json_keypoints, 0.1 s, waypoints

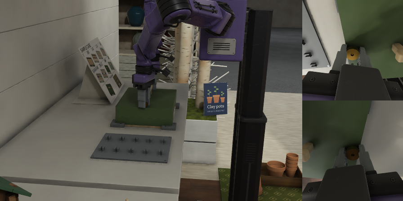R 331 -52 90, 0 0 -100, 32 -95 0, 29. L 336 228 91, 0 0 -100, -33 -94 0, 27. Base. Camera 174 1701 533, 9 -96 -28, -100 -10 2
{"right": {"points": [330.5, -52.4, 210.2, 322.9, -28.9, 90.2, 338.6, -75.4, 90.2]}, "left": {"points": [336.6, 228.1, 210.6, 328.7, 205.5, 90.7, 344.2, 250.0, 90.5]}, "base": [0.0, 0.0, 0.000]}

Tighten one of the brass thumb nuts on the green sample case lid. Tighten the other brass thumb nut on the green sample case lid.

{"right": {"points": [330.5, -52.9, 210.2, 319.2, -37.7, 90.2, 341.7, -67.5, 90.2]}, "left": {"points": [336.6, 227.9, 210.5, 330.3, 210.1, 90.5, 342.9, 245.5, 90.4]}, "base": [-0.1, 0.0, 0.000]}
